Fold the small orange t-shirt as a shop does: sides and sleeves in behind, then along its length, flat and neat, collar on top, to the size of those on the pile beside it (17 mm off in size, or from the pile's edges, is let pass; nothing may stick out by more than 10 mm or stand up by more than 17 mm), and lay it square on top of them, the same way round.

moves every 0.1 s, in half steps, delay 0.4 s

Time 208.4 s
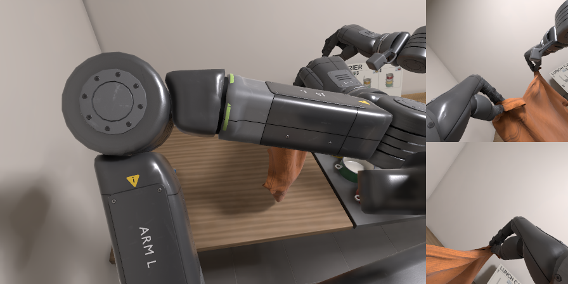C544 R576576415469579553460438568000t514539625i524547624m506552626r490543556l478542551e664577331 L545566357487575564515566426000t514464625i525452625m507451626r490457556l478459551e476535304

R506480487 L448500530500480500500e495506503
R506484487 L451500528500480500500
R505486490 L458500524500482500500
R505486490 L462498519500484500500
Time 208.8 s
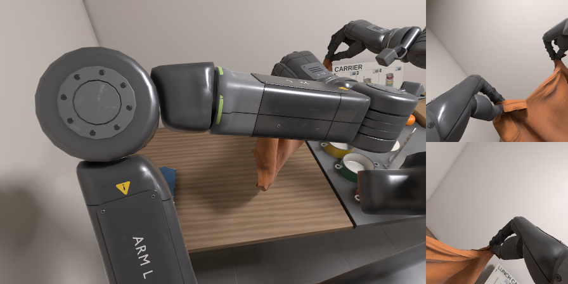C544 R578573412469579553460438568000t514539625i524547624m506552626r490543556l478542551e665577330 L535567362480576562524565428000t514464625i525452625m507450626r490457556l478459551e474533300

R504488491 L469500514500488500500
R502490492 L474498511500492500500
L484498505500494500500
L491498501
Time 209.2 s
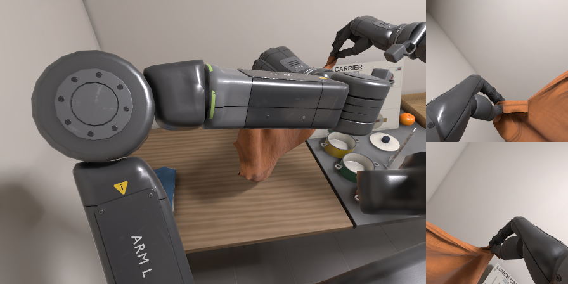C544 R580570410469579553460438568000t514539625i524547624m506552626r490543556l478542551e666577328 L525567368471576558535565432000t514464625i525453625m507450626r490457556l478459551e472534301

hold
L499498498
hold
hold
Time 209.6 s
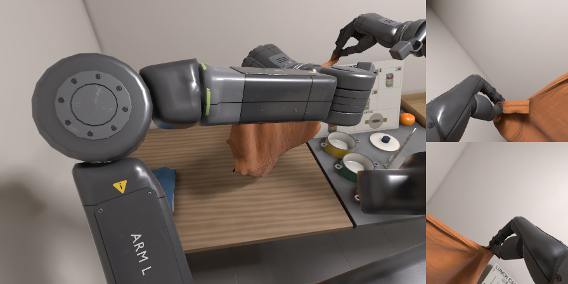C544 R581569409468579553460438568000t514539625i524547624m506552626r490543556l478542551e667577328 L520567371467576556539564434000t514464625i525453625m507450626r490457556l478459551e471535301

hold
hold
hold
hold
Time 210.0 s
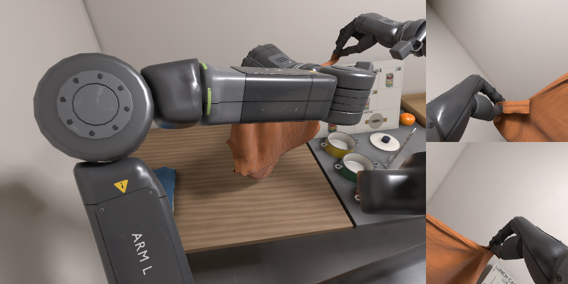C544 R581569409468579553460438568000t514539625i524547624m506552626r490543556l478542551e667577328 L520567371467576555539565435000t514464625i525453625m507450626r490457556l478459551e471535301

hold
hold
hold
hold
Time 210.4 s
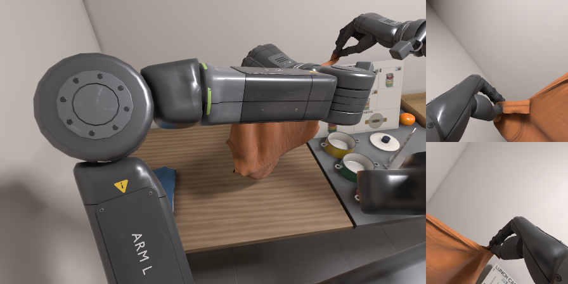C544 R581569409469579553460438568000t514539625i524547624m506552626r490543556l478542551e667577328 L520567371467576555539565435000t514464625i525453625m507450626r490457556l478459551e471535301

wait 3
R496498498
R491502501 L495498496499502498500
R483508503502502499500 L494496494
R475514509503504501500 L490494492497502499500
R470516512504506502500 L489494490497502499500
R469518514504506502500 L488494488496504498500
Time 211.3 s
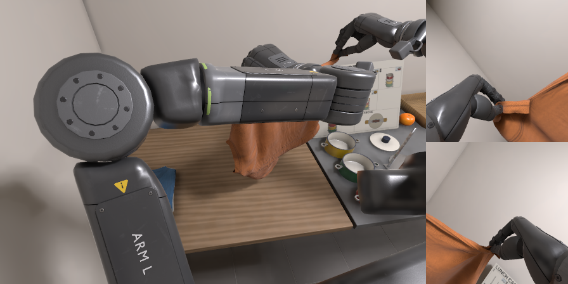C544 R581569409469579553460438568000t514539625i524547624m506552626r490543556l478542551e667577328 L520567371467576555539565434000t514464625i525453625m507450626r490457556l478459551e471535301

R468518513506506501500 L488494488
R471514511506504501500 L486494490497504499500
R476512508504504502500 L490496492497502499500
R486506504
